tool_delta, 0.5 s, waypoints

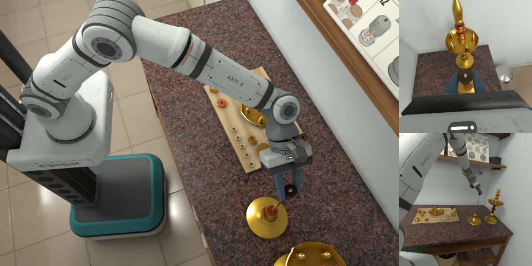R 207 743 211, 19 75 -64, -96 -1 -29, 31. Base. Camera 1060, -2 89 45, 100 2 0

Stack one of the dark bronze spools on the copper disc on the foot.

R402499609500500500489 B500500500
